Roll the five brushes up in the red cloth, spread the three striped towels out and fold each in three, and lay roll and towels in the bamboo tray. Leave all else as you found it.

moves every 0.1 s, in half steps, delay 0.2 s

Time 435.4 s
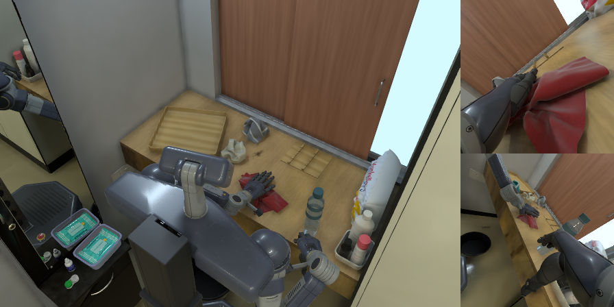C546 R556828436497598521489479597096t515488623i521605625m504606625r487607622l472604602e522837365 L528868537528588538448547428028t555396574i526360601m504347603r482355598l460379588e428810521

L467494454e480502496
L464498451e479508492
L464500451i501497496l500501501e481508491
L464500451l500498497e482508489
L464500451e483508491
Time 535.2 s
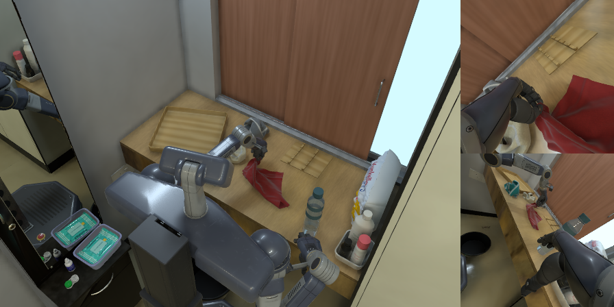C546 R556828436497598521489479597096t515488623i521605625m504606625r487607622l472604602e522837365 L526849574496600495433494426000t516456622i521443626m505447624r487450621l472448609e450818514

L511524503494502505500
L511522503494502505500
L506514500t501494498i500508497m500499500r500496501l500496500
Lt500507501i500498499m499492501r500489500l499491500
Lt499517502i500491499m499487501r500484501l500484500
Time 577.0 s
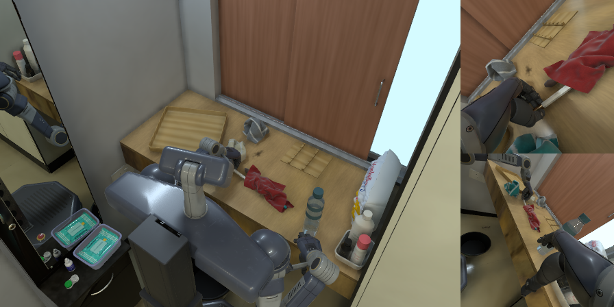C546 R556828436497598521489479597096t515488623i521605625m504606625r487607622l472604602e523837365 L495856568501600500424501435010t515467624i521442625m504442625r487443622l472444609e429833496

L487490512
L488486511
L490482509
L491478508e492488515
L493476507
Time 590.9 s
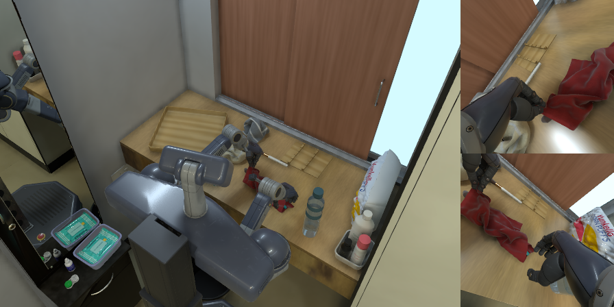C546 R546840505500600501565499576040t515520624i521574625m504575625r487575622l473577609e492830429 L517846564492600496412491454000t514459625i525452625m504452626r488453621l472451610e440821513

L478478479505504490500
L476478476506506489500
L476480476505506490500
L476480476503506489500
L477482478503506489500
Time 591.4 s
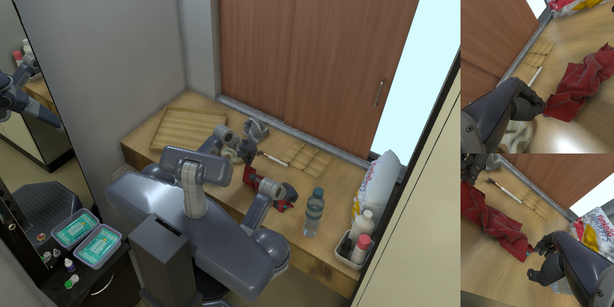C546 R546840505500600501565499576040t515520624i521574625m504575625r487575622l473577609e492830430 L512839560501600501409501458000t514459625i525452625m504452626r488453621l472451610e434825508

L487488485503504494500
L496494493
L500498497
hold
hold
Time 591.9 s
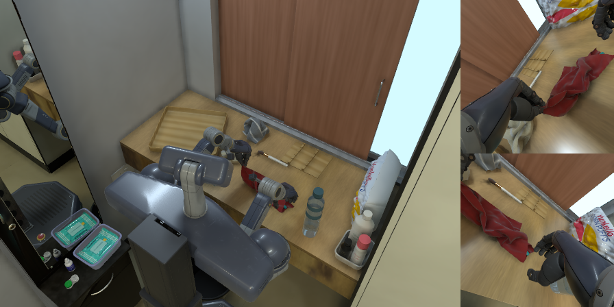C546 R546840505500600501565499576040t515520624i521574625m504575625r487575622l473577609e492829430 L508836557507600503408507461000t514459625i525452625m504452626r488453621l472451610e431828504

hold
hold
hold
hold
hold
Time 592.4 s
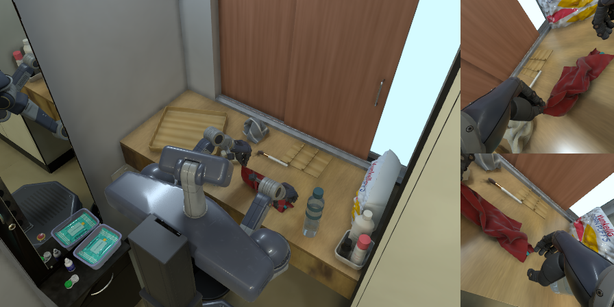C546 R546840505500600501565499576040t515520624i521574625m504575625r487575622l473577609e492830430 L508836557507600503408507461000t514459625i525452625m504452626r488453621l472451610e431828504

hold
hold
hold
hold
hold
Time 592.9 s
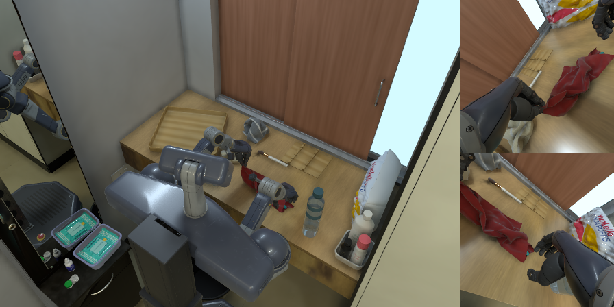C546 R546840505500600501565499576040t515520624i521574625m504575625r487575622l473577609e492830430 L508836557507600503408507461000t514459625i525452625m504452626r488453621l472451610e431828504

hold
hold
hold
hold
hold
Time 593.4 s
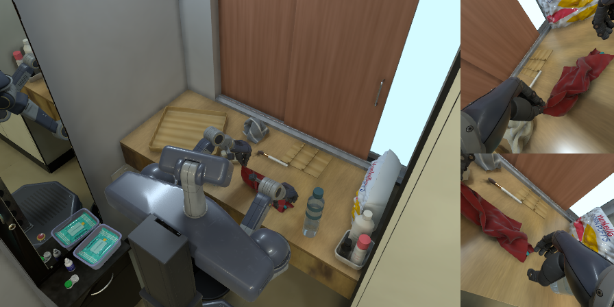C546 R546840505500600501565499576040t515520624i521574625m504575625r487575622l473577609e492830430 L508836557507600503408507461000t514459625i525452625m504452626r488453621l472451610e431828504

hold
hold
hold
hold
hold
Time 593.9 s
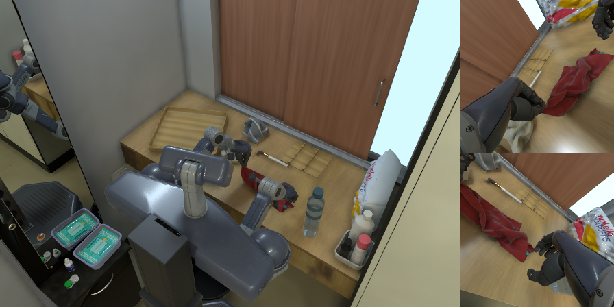C546 R546840505500600501565499576040t515520624i521574625m504575625r487575622l473577609e492830430 L508836557507600503408507461000t514459625i525452625m504452626r488453621l472451610e431828504

hold
hold
hold
hold
hold
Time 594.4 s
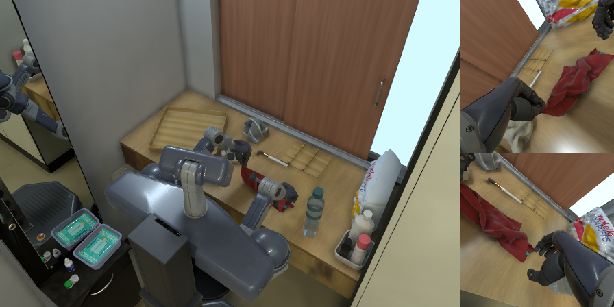C546 R546840505500600501565499576040t515520624i521574625m504575625r487575622l473577609e492830430 L508836557507600503408507461000t514459625i525452625m504452626r488453621l472451610e431828504

hold
hold
hold
hold
hold
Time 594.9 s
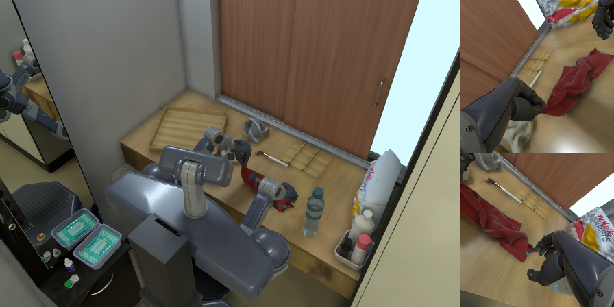C546 R546840505500600501565499576040t515520624i521574625m504575625r487575622l473577609e492830430 L508836557507600503408507461000t514459625i525452625m504452626r488453621l472451610e431828504

hold
hold
hold
hold
hold
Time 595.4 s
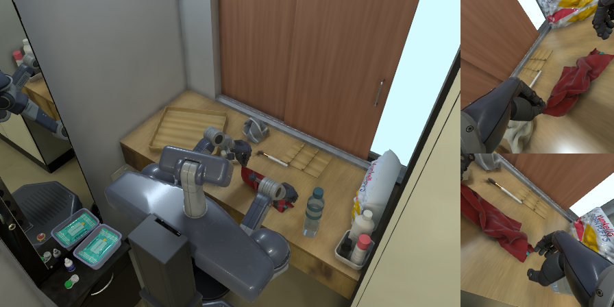C546 R546840505500600501565499576040t515520624i521574625m504575625r487575622l473577609e492830430 L508836557507600503408507461000t514459625i525452625m504452626r488453621l472451610e431828504

hold
hold
hold
hold
hold
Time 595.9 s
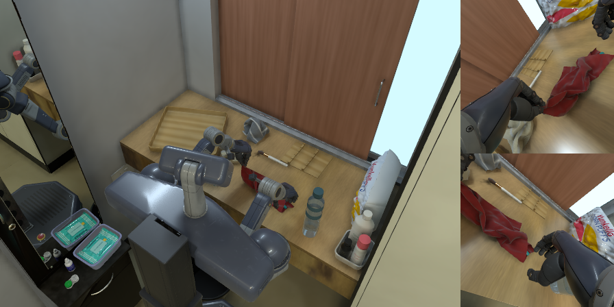C546 R546840505500600501565499576040t515520624i521574625m504575625r487575622l473577609e492830430 L508836557507600503408507461000t514459625i525452625m504452626r488453621l472451610e431828504

hold
hold
hold
hold
hold
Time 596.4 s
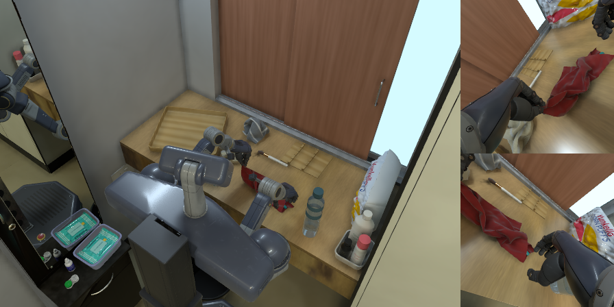C546 R546840505500600501565499576040t515520624i521574625m504575625r487575622l473577609e492830430 L508836557507600503408507461000t514459625i525452625m504452626r488453621l472451610e431828504

hold
R500502521t500504500i500496500m500495500r500495500l500495500 L492500494500504497500
R501506543 L485502489502506496500
R502506550500498500500t500504500i500496500m500495500r500495500l500495500 L482502489502506496500
R502506550501498499500t500504500i500496500m500497500r500497500l500497500 L482500489502506496500
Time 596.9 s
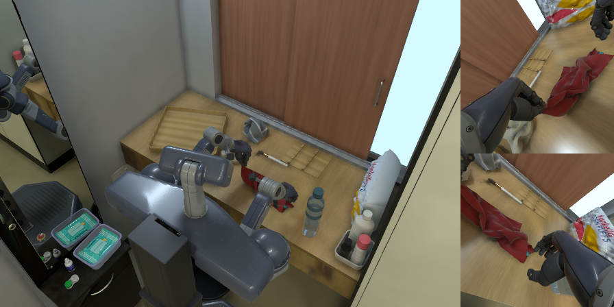C546 R546841508500600501565500576036t515521624i521572625m504572625r487573622l473574609e492828433 L507836556508600503408508462000t514459625i525452625m504452626r488453621l472451610e430829503

R500506551t500504500i500498500m500499500r500498500e500478533 L484500488502506496500
R502506550t500501500i500498500m500499500e500476533 L484502488502508496500
R502506550501498499500t500505499i500497499m500498499 L484502488502508496500
R502508550t501512497i500493499m500496499 L485502489502506496500
R502508550t500499500i500500501m500500501 L490500492
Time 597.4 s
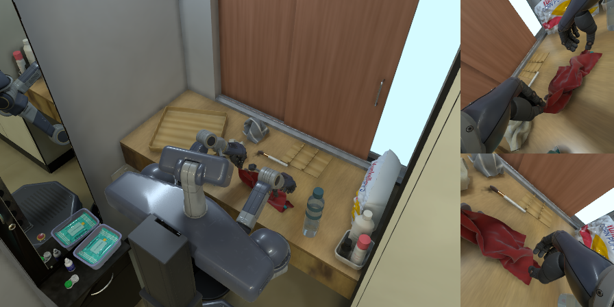C546 R546843523500600501564499577027t515526624i521568625m504568625r487569622l473570609e493822442 L502837554512599504406513469000t514459625i525452625m504452626r488453621l472451610e428832498

R502506550503498500500i500502501m500501501
R502506544
R501508537503498497500
R500512524i500501500
R499516514
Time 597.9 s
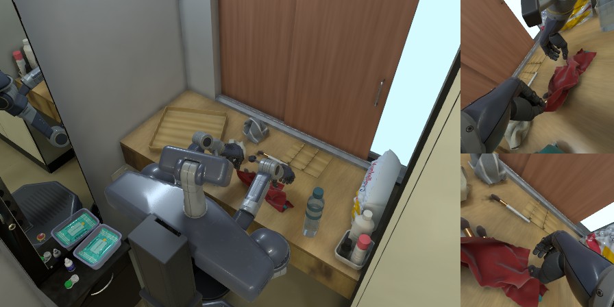C546 R546845536501600501563499578026t515527624i521567626m504567626r487569622l473570609e496817448 L501838553514599504406515470000t514459625i525452625m504452626r488453621l472451610e427833497

R501516504
R501518499
R500520497
R500518497
R500518497
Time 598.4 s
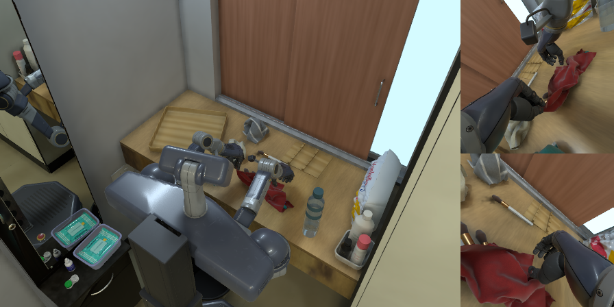C546 R547850540502600502562497578027t515526624i521568626m504568626r487569622l473570609e498817449 L501837553514599504406514470000t514459625i525452625m504452626r488453621l472451610e427833497

R500518497
R500518497
R500520497
R500520497
R500518497
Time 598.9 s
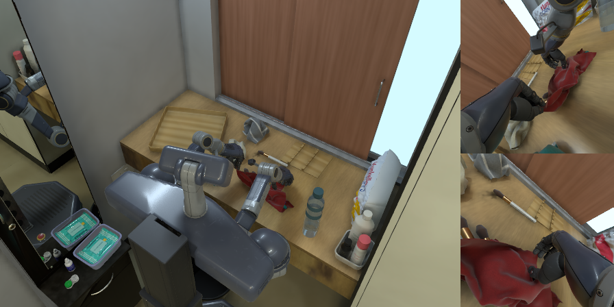C546 R547856540502600502562497578027t515526624i521568626m504568626r487569622l473570609e499819447 L501837553514599504406514470000t514459625i525452625m504452626r488453621l472451610e427833497

hold
Rt500500501
Rt500500501
hold
hold
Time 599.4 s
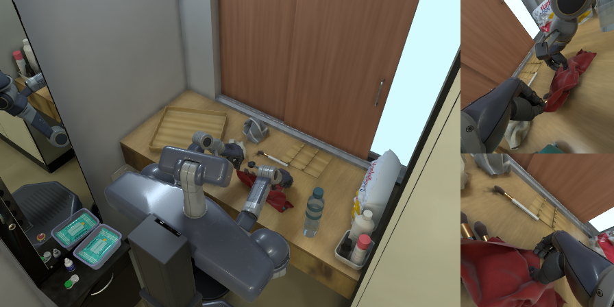C546 R547858540502600502563497578027t515526624i521568626m504568626r487569622l473570609e499820447 L501837553514599504406515470000t514459625i525452625m504452626r488453621l472451610e427833497

hold
hold
hold
hold
hold
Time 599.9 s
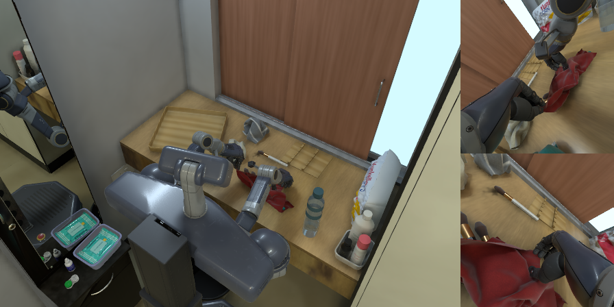C546 R547858540502600502563497578027t515526625i521568626m504568626r487569622l473570609e499820447 L501837553514599504406515470000t514459625i525452625m504452626r488453621l472451610e427833497

hold
hold
Rt501500500
hold
hold
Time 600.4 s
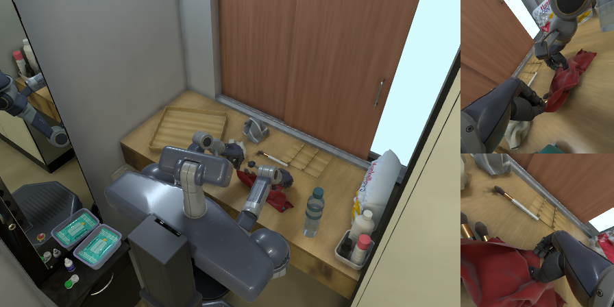C546 R547858540502600502563497578027t515526625i521568626m504568626r487569622l473570609e499820447 L501837553514599504406515470000t514459625i525452625m504452626r488453621l472451610e427833497

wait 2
Rt501499500
R500506497
R500506497500500500500
R500506497497500503500
R501506499494500505500t501502500i500498500m500498500r500498500l500498500
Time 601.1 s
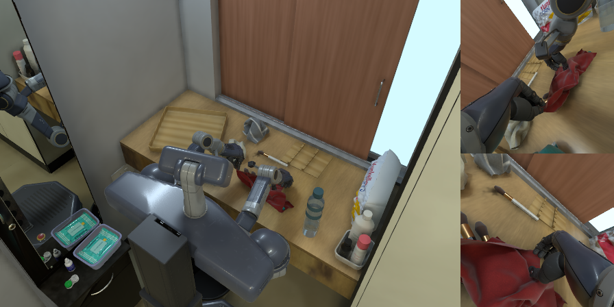C546 R547858540502600502563497578027t515526624i521568626m504568626r487569622l473570609e499819447 L501837553514599504406515470000t514459625i525452625m504452626r488453621l472451610e427833497

R500506497t501507499i500496499m500497499r500493500l500493500
R497506494t501515496i500492498m500496499
R496506493t502521494i500488497m500494498r500494500l500495500e494498500
R498504491l500497500
R498504491m500496500r500498500
